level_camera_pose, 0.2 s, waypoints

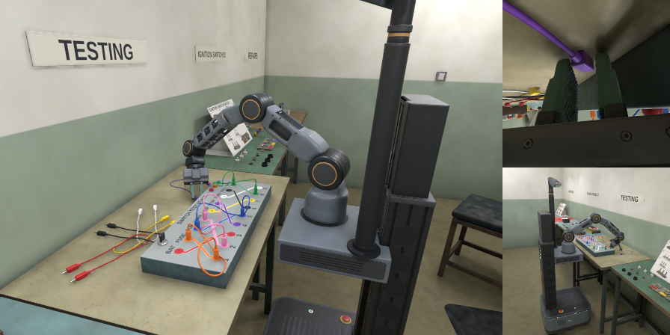R -200 508 1077, 12 82 -56, 98 0 21, 20. Base. Camera 532, 1 34 94, 100 -2 0
R450627519512582444598500521020 B500500500

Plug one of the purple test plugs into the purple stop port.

R450627520513574434598501521020
